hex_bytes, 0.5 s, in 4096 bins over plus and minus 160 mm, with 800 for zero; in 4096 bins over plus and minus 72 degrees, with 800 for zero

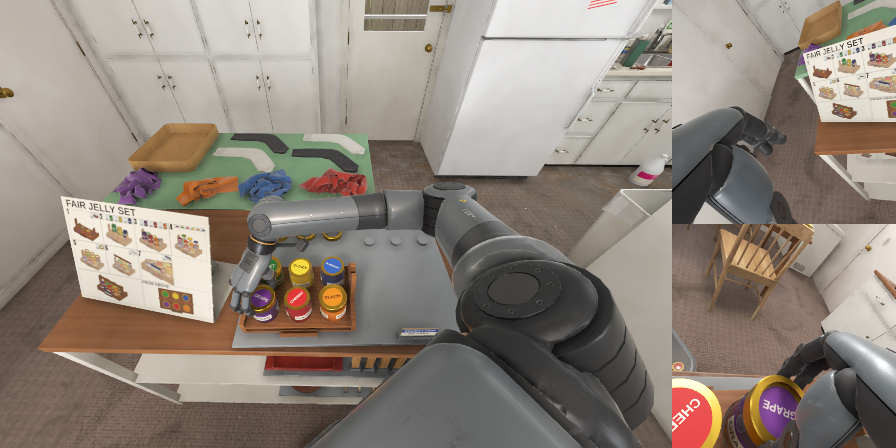R -186 575 305, 1 100 0, -59 1 -81, 62, tips 16 7 123, 27 85 125, 6 86 124, -13 40 59. L -554 248 -20, 0 100 0, 57 0 -82, 96, tips 17 13 122, 29 -106 123, 6 -107 125, -18 -107 121. Base. Head -35 46. Camera 693, 0 72 69, 100 0 0

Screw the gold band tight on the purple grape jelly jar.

8018017F77F97FDB9281D8008008008008008008008008007FF80D7E5800800800800800800000800800800800800800800800800800800800800800800800800
